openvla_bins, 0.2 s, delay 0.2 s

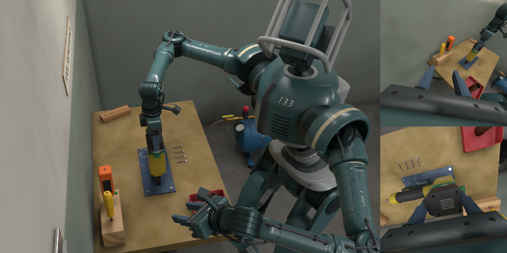R -127 49 1462, 1 79 61, 20 59 -78, 73. L -16 221 1051, -66 5 75, 64 -47 60, 44. Base. Camera 1147, -1 -79 -61

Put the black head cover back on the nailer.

128 128 128 128 128 128 146 128 128 128 128 128 128 101 128 128 128
